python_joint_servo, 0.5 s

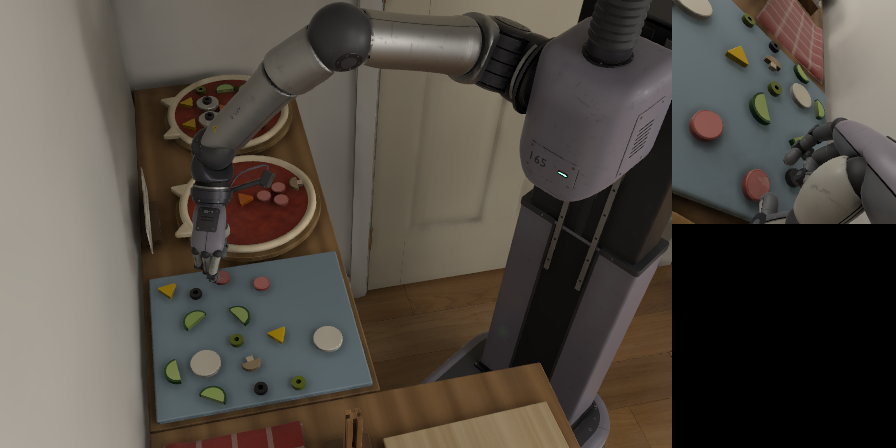R joints 116 16 -29 84 -98 53 50, 514 -329 38, 0 0 -100, 77 64 0, 19, tips 14 17 91, 14 61 92, 5 37 62, -8 34 55. Torso joints 825. Base. Camera 929 390 987, -48 -50 -72, -73 68 1
arm.servo_j([2.026, 0.275, -0.513, 1.462, -1.710, 0.925, 0.871])
arm.gripper.move(0.019)
arm.move_thumb(0.014, 0.017, 0.091)
arm.move_index(0.014, 0.061, 0.092)
arm.move_middle(0.005, 0.037, 0.062)
arm.move_ring(-0.008, 0.034, 0.055)
torso.move(0.825)
base.move(0.000, 0.000, 0.000)

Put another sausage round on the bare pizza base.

arm.servo_j([1.950, 0.299, -0.477, 1.415, -1.677, 0.906, 0.835])
arm.gripper.move(0.020)
arm.move_index(0.014, 0.062, 0.092)
arm.move_ring(-0.008, 0.034, 0.056)
